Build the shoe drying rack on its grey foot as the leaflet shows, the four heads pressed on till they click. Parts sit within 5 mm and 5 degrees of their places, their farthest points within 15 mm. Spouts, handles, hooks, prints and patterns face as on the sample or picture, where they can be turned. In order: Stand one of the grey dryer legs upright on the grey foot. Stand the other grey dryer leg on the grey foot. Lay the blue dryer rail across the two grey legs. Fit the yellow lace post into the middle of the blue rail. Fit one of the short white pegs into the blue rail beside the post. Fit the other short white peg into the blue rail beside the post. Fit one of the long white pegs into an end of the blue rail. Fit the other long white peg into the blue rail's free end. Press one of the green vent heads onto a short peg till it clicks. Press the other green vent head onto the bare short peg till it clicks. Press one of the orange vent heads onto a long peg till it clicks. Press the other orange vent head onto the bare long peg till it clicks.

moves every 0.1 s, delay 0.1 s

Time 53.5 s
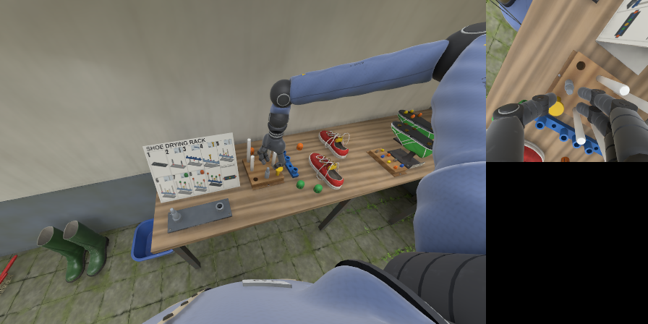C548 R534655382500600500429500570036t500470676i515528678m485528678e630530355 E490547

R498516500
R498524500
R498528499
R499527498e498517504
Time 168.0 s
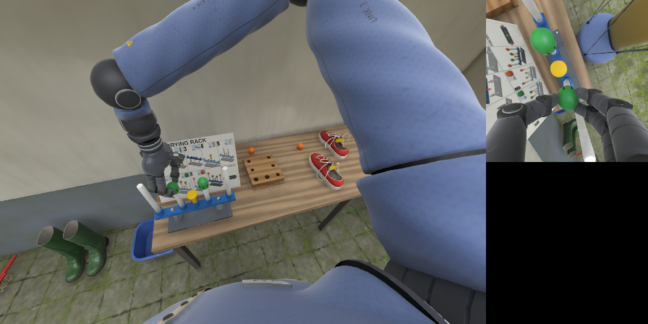C548 R436625330499600496482496402024t500476676i515522678m485522677e531495364 E490547

Rt500537481i500468486m500469486
R499501499t500540478i500465484m500466484
R499504498
R499507498
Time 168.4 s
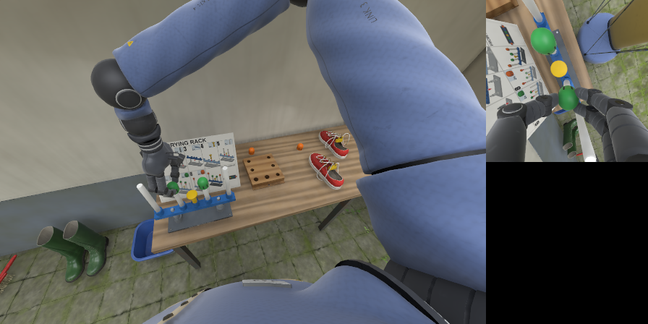C548 R436625330499600496482496402023t500476676i515522678m485522677e531495364 E490547

R499509498
R499508498
R499510498
R499512499t500541477m500468485
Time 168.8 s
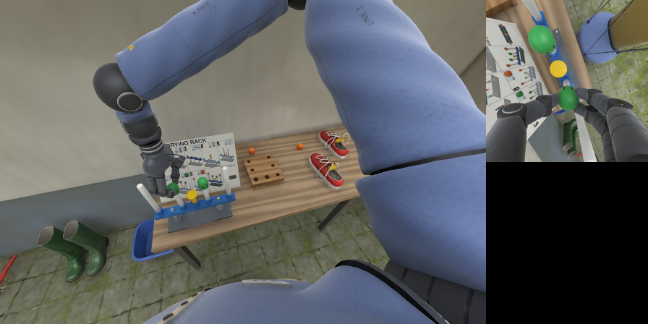C548 R435627330499600496482496402023t500477675i515522678m485522677e530496365 E490547

R499510499
hold
hold
R499504499t500522491i500481494m500483494
R499500499t500499500i500499500m500499500
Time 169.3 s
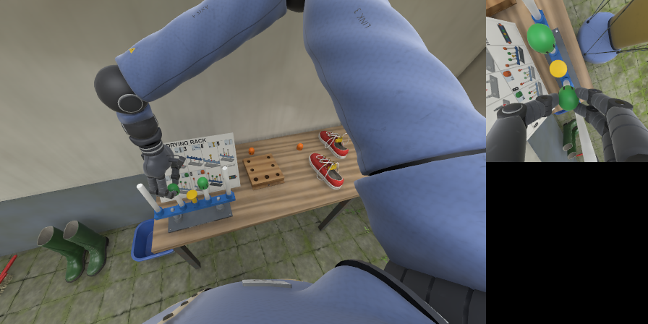C548 R435627330499600496482496402023t500477675i515522678m485522677e529497365 E490547

R499500498t500499500i500501500m500501500
R499498498t500498500i500502500m500502500
R500489498t500498500i500504500m500504500
R502478500t500492500i500510500m500508500
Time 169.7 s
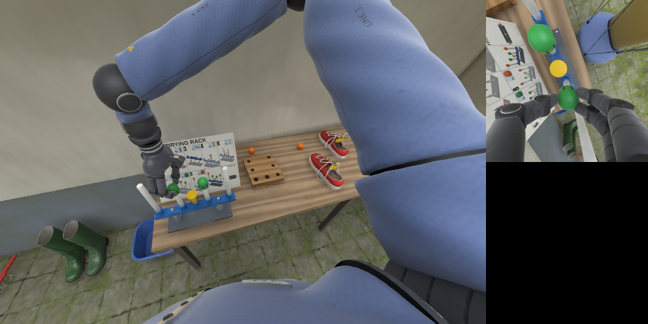C548 R436625329499600496482496402029t500474676i515525678m485525678e530496364 E490547

R510468506500501500500t500490501i500510500m500510500e520479493
R520465514500503500500t500493501m500507500
R530470523500503499500t500496501i500503500
R538479530501503499500
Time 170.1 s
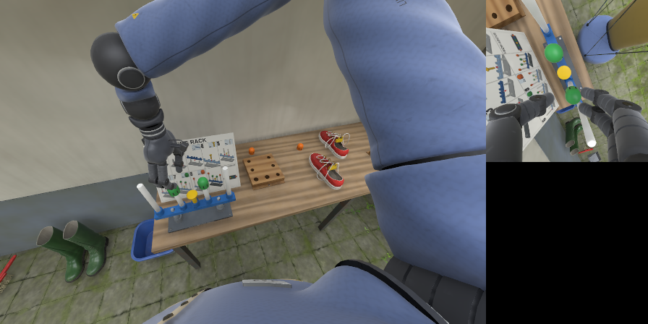C548 R444612336499600496479496402047t500465677i515535678m485534678e543487362 E490547

R541488534501503499500m500501500e549494499
R541494536500503499500e548497499
R539498537500503499500
R539501537501503499500
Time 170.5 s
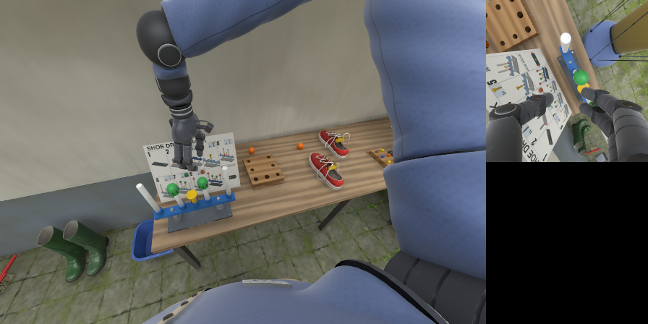C548 R461609351499600497474496403048t500464677i515535678m485534678e564485361 E490547

R538505538501503499500
R537507539501503499500e535507499
R534509541501503499500e531508499
R532511542502503499500e528510500
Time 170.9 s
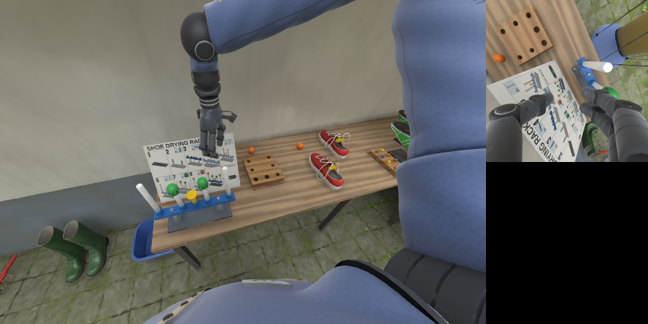C548 R477612369500600497470497405048t500464677i515535678m485535678e579489361 E490547

R531514542501503499500e525513502
R530515542501503499500e522515503
R528517543e518515503
R526518543502502500500e514514503
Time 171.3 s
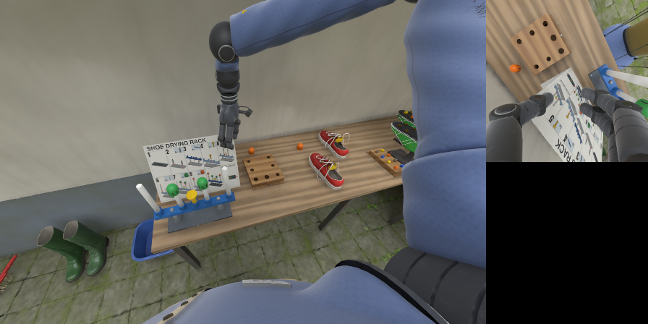C548 R491619387500600497467497406048t500464677i515535678m485535678e589494362 E490547

R524520544502503500500
R523522544502503499500
R521524543501503499500
R519525543
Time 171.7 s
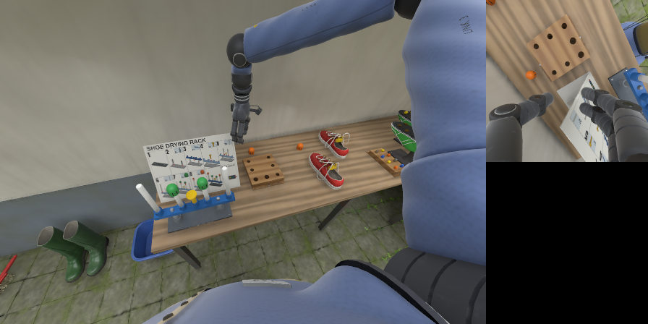C548 R501629407500600498463498407048t500464677i515535678m485535678e592502364 E490547

R517528542502502500500e496520509
R515531541502503500500
R513533539502503500500
R512537537502502500500e494538514
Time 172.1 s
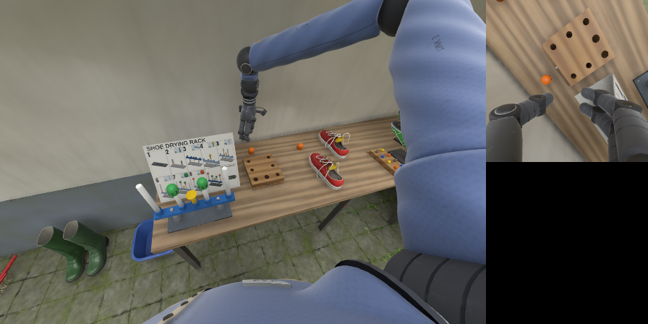C548 R508643425500600498459498409048t500464677i515535678m485535678e590511368 E490547

R510541534502502500500e495546515
R509544529502502500500
R506543522
R503541514501501499500
